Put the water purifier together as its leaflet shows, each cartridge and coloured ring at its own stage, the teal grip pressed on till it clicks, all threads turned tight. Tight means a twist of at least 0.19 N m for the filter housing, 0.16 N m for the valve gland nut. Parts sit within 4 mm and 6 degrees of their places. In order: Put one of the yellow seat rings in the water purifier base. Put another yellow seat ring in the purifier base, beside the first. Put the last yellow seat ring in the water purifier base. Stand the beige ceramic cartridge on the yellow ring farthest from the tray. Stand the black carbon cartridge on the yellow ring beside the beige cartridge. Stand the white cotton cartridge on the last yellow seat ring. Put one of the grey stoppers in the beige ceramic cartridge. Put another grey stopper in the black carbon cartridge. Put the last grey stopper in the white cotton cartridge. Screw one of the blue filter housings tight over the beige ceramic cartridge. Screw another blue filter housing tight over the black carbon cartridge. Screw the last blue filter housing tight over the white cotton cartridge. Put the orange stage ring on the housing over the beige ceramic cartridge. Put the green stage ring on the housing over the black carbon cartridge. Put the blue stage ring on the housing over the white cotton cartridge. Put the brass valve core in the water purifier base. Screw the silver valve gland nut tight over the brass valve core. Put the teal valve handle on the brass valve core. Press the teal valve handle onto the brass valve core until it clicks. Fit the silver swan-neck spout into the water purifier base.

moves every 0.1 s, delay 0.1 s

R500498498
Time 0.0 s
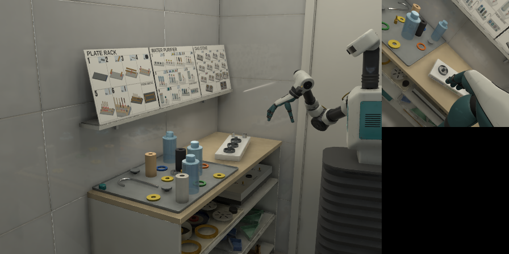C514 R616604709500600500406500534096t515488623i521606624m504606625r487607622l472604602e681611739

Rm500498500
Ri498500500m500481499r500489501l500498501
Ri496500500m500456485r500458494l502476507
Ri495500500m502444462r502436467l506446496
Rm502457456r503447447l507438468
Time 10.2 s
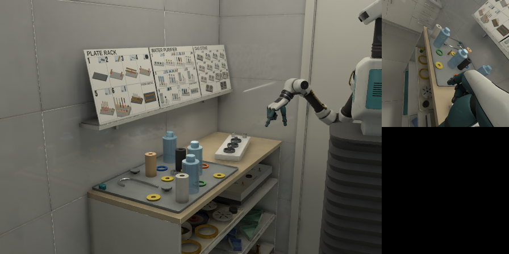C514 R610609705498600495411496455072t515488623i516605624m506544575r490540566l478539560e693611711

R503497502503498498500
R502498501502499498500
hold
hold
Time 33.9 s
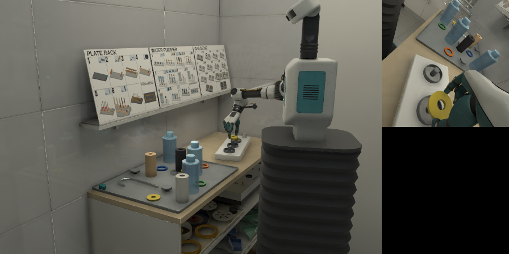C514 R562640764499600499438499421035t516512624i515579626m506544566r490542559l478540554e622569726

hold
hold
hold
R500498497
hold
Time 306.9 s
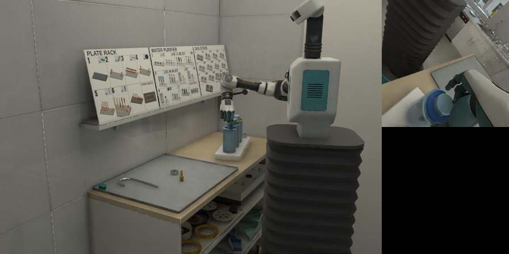C514 R555618738500600500499500400049t515503625i515590625m506544572r490539562l478541556e626571736

R500488499m500500502r500500502
R500483499r500500502l501500501
R500481498r500500502l501500501
R500485498
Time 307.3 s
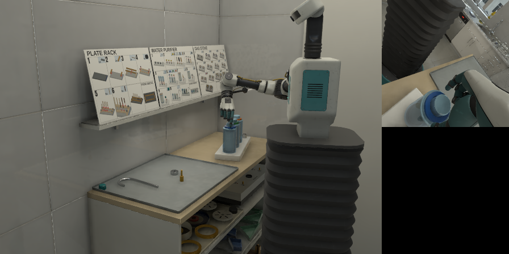C514 R555614739500600500499500400048t515504625i515590626m506544574r490539564l478540557e626567737

Rr500501501l500499501
hold
hold
Rl501499501
hold
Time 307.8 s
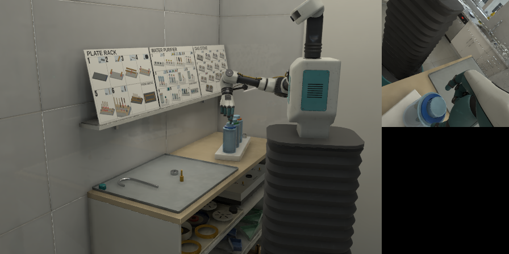C514 R555611738500600500499500400048t515504625i515590626m506544574r490540566l479539559e626566738

hold
R499498498
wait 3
Rt500499500i500501500m500500501
Rt500496500i502505500m500501511
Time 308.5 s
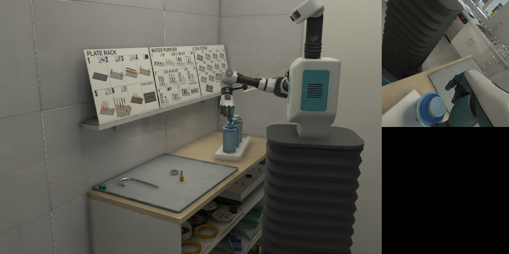C514 R554611738500600500499500400048t515504625i515590626m506544574r490540566l479539559e626567738

Rt500490500i505511500m499512533
R500499499t500486499i506513499m499541547
Rt500488498i507510499m500555539
Ri505506498m501550518
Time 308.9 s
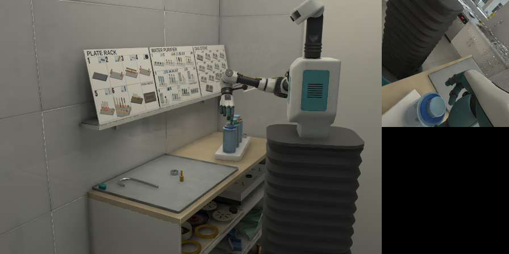C514 R554611738500600500499500400084t515491624i521603625m505577623r490540566l479539559e625567737

Rt500497499i503503499m501528502
Rm501512499
hold
hold
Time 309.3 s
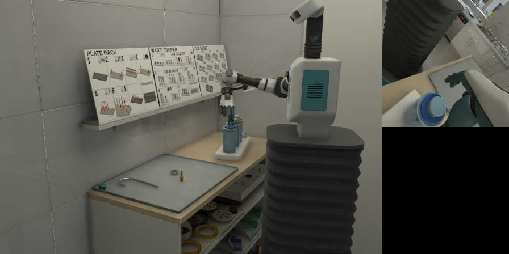C514 R554611738500600500499500400096t515488623i524606624m506606625r490540566l479539559e625567737

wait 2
R492492493500504500500t500511501i500492501m500494500
R481486486500509500500t500517501i500483501m500488500
R467487477500514500500t500516501m500488500
R458493471500517500500t500514500i500487500m500488500
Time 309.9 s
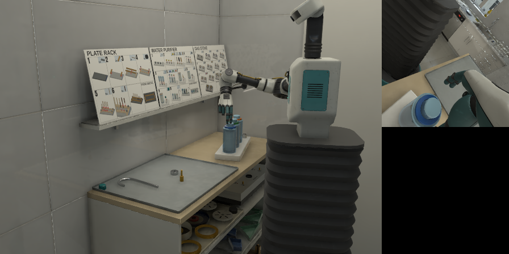C514 R550608735500600500491500400081t515500624i524594625m506598625r490540566l479539559e621571736

R452500465500518500500t500514500i500487500m500488500
R453506463500516500500t500513500i500487500m500488500
R456513460500512500500t500512500i500487500m500488500
R459518459501508500500t500510500i500489500m500488500
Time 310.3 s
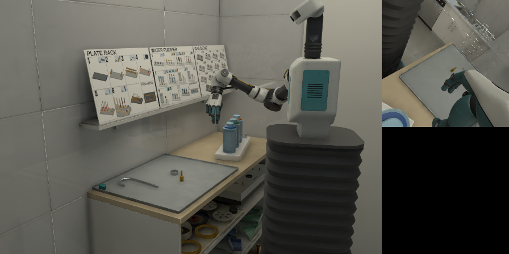C514 R531610722500600499469500405050t515516624i524578625m506583625r490540566l479539559e606589724

R462521459501505500500i500495500m500488500
R464524457500503501500t500501500i500496500m500495500
R466525457t500502500m500495500
R468526456t500503500i499497500m500498500
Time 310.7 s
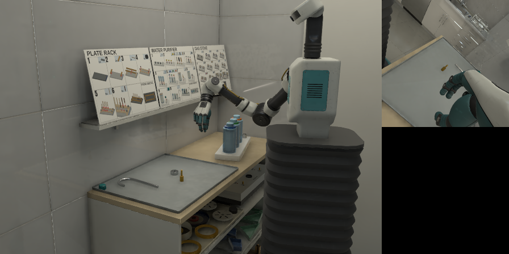C514 R516619705500600499462499407033t515523624i524570625m506572625r490540566l479539559e590602705

R470525456501498500500t501517496i499492498m500492497r500501498l500501498
R472524454501496500500t501506499i500497500m500497499r500501500l500501500
R473522451501494500500t500497501i500502501m500500501r500500501l500500501
R475521449501491501500m500503502
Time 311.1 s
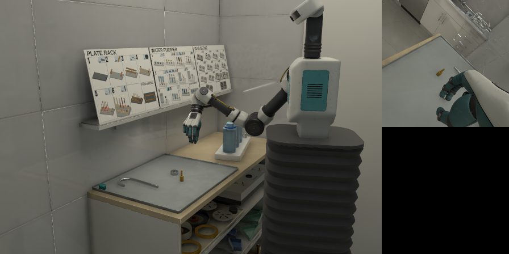C514 R504630687501600499466500406018t516533622i523565625m506566624r490541565l479540559e577606683

R478518447501488501500
R481517445500486501500t500498500i500501500
R484516445500485500500
R486517448500485500500
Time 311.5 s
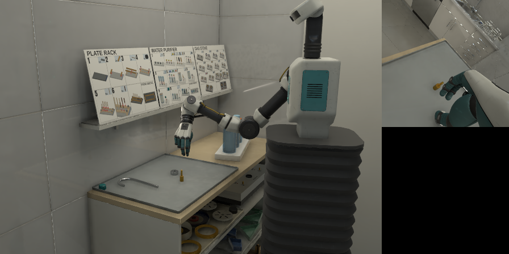C514 R495638666501600500482500402029t515525625i523569626m506569625r490540567l479539560e568603665

R490517457500487500500
R493516470500490501500
R497509484
hold
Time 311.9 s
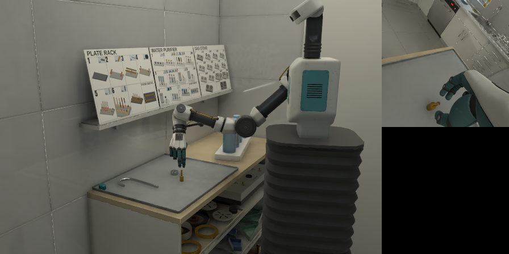C514 R491645651501600500498500400029t515525624i523569626m506569625r490540567l479539560e564599657

hold
hold
hold
R500509499501500500500
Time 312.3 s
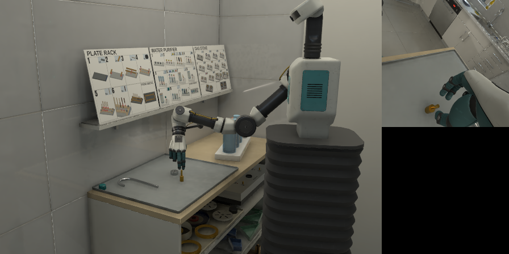C514 R491645651500600500499500400029t515525624i523569626m506569625r490540567l479539560e564600656

R500519499
R501525499
R501523500
R501518500
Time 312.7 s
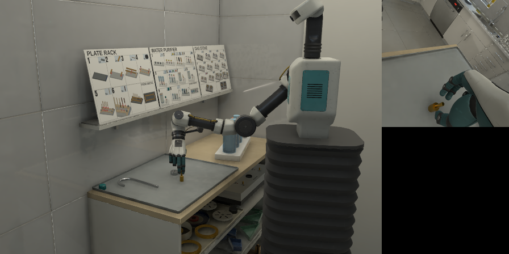C514 R491653651501600500499500400029t515525624i523569626m506569625r490540567l479539560e564599657

R501513499
R501507499
hold
hold
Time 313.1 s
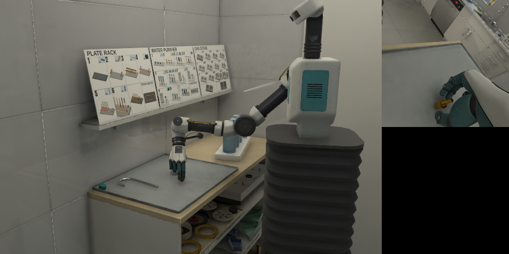C514 R491658651500600500499500400029t515525624i523569626m506569625r490540567l479539560e563599657

Rt500505500i500494500m500495500
hold
Rt500505500i500494500m500495500
Rt500504500i500494500m500495500
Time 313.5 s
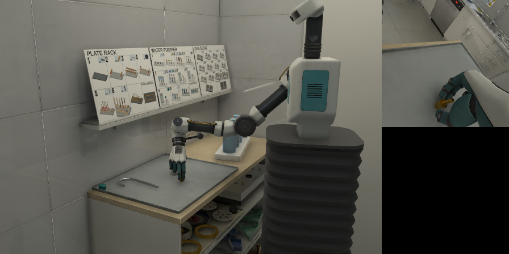C514 R491658651500600500499500400019t515529624i523563626m506564625r490540567l479539560e563599657

Rt500504500i500494500m500495500
Rt500504500i500494500m500495500
Rt500504500i500498500m500495500
Rt500503499i500497499m500499499r500500499l500500499
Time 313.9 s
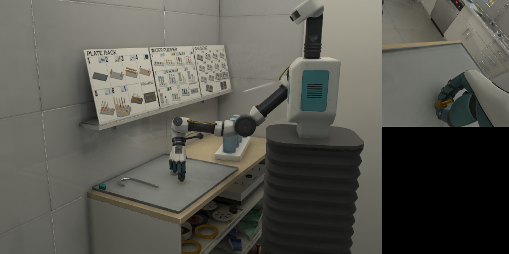C514 R491658651500600500499500400012t515532625i524559626m506559626r490540567l479539560e563599657

Rt501507498i499495498m500497498r500500497l500500498
Rt501510497i499494498l501500497
Rt501508497i499496498r500500497
Rt501509498i499495499m500496499r500500497l501501497
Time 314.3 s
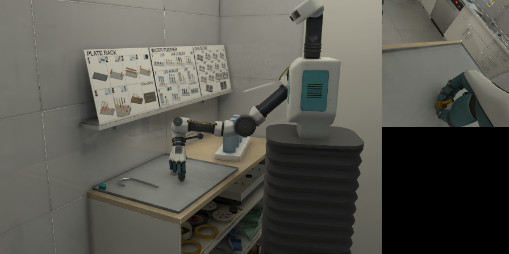C514 R491658651500600500499500400011t515533624i524558626m506559625r490540564l479539557e563599657

Rt501508498r500500497
Ri499494498r500500497l500500498
Rr500500497l500500498
hold
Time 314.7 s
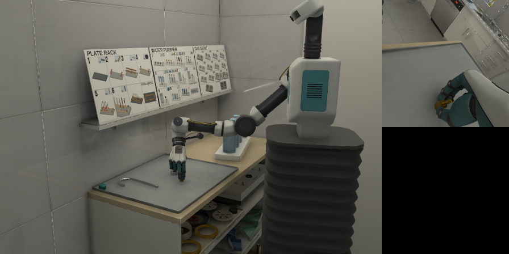C514 R491658651500600500499500400011t515533624i524558626m507559625r490540560l479540555e563599657

R501493499r500501497l500501498
R501483499
R500471499
R500459501500502500500r500501499l500501499
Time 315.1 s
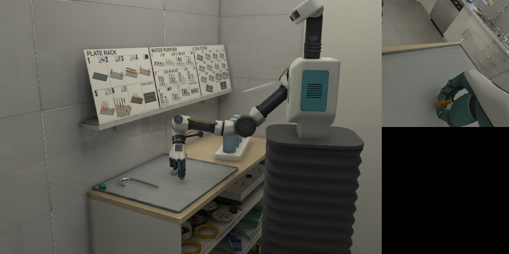C514 R491653651500600500499500400011t515533624i524558626m507559626r490541558l478541553e564600657

R500451506500506500500
R501447514500511500500
R501453521500516499500t501510497m499496498r499501499l500500499
R500463525500519499500t501512496i499494498m499495497
